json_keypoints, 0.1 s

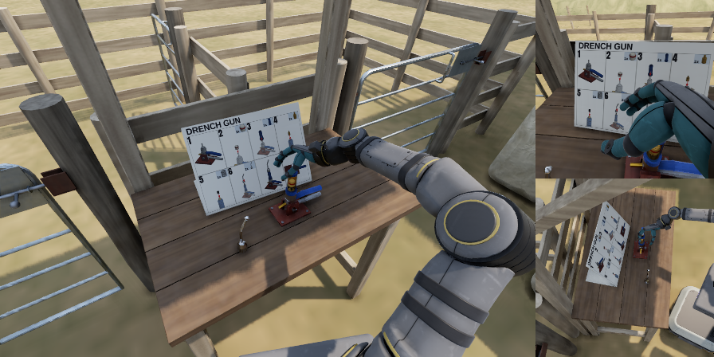R 559 29 234, -10 71 -70, 99 12 -3, 50, tips 13 9 105, 17 70 105, 3 72 105. Base. Camera 22 146 710, 72 -11 -68, -15 -99 0
{"arm": {"points": [571.2, -56.4, 317.4, 524.6, 24.6, 234.4, 593.7, 32.6, 232.6], "thumb": [12.6, 8.9, 104.6], "index": [17.4, 69.8, 105.4], "middle": [3.2, 72.2, 105.2]}, "base": [0.0, 0.0, 0.000]}

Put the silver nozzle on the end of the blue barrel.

{"arm": {"points": [553.3, -14.9, 263.8, 498.4, 60.9, 180.9, 566.6, 76.8, 179.8], "thumb": [12.6, 8.3, 104.6], "index": [17.4, 70.1, 105.3], "middle": [3.2, 71.6, 105.3]}, "base": [-0.1, 0.1, 0.000]}
